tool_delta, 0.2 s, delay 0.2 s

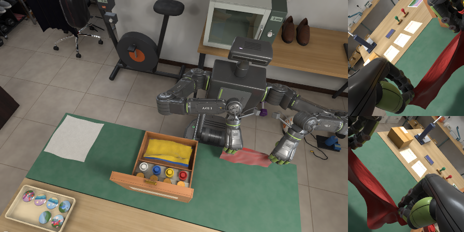R 284 897 393, 0 100 -1, 11 -1 -99, 0, tips 15 37 123, 21 48 125, 3 44 124, -12 47 122, -27 49 109. L 458 896 353, -1 100 0, 56 1 83, 0, tips 18 -38 122, 22 -50 125, 7 -46 125, -13 -47 121, -28 -49 109. Base. Camera 1864, 1 84 54, 100 -1 0

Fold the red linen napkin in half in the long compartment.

R435468498501500499500t503527487i497481490m502493496r500500500l500500500 L571485499500500499500t500477490i498515492m497508495r500500500l500500500 B500500500
